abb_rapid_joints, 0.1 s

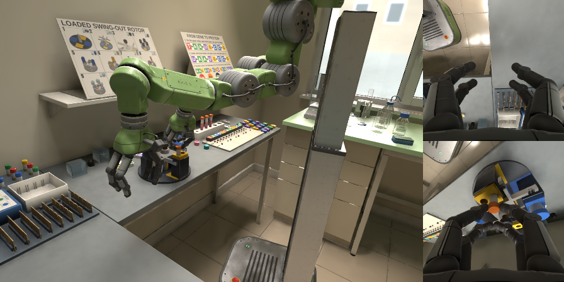R joints -62 35 35 16 13 -114 55, 421 232 149, 31 -30 -90, 70 71 0, 16, tips 19 -15 146, 18 17 147, -18 7 144, -18 -8 143. L joints 57 1 69 32 46 -129 -119, 342 603 185, -1 0 -100, 31 95 0, 63, tips 18 39 146, 18 -40 146, -18 -40 147, -18 39 146. Torso joints 812. Base. Camera -13 1083 527, 31 -88 -35, -93 -35 7
T_ROB_R: MoveAbsJ [-62.5,34.6,35.2,16.0,13.5,-114.4,55.1], vmax, fine, tool0;
T_ROB_R: g_MoveTo 16.2;
T_ROB_R: Set_thumb [18.9,-15.1,146.3];
T_ROB_R: Set_index [18.4,17.1,146.9];
T_ROB_R: Set_middle [-18.4,7.0,143.7];
T_ROB_R: Set_ring [-18.4,-8.2,143.5];
T_ROB_L: MoveAbsJ [57.0,1.4,68.9,32.2,45.7,-128.5,-119.3], vmax, fine, tool0;
T_ROB_L: g_MoveTo 63.0;
T_ROB_L: Set_thumb [18.3,39.3,146.4];
T_ROB_L: Set_index [18.4,-39.7,146.5];
T_ROB_L: Set_middle [-18.4,-39.7,146.8];
T_ROB_L: Set_ring [-18.4,39.5,146.4];
Set_torso [812.4];
Set_base [0.0,0.0,0.0];

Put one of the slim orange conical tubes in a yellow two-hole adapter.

T_ROB_R: MoveAbsJ [-62.5,34.6,35.3,16.0,13.5,-114.5,55.1], vmax, fine, tool0;
T_ROB_R: g_MoveTo 1.4;
T_ROB_R: Set_thumb [18.9,-13.1,146.3];
T_ROB_R: Set_index [18.4,15.1,146.9];
T_ROB_R: Set_middle [-18.4,7.6,143.3];
T_ROB_R: Set_ring [-18.4,-8.1,143.5];
T_ROB_L: g_MoveTo 63.2;
T_ROB_L: Set_thumb [18.3,39.5,146.4];
T_ROB_L: Set_middle [-18.4,-39.4,146.7];
T_ROB_L: Set_ring [-18.4,39.8,146.4];
Set_base [-0.1,0.1,0.0];
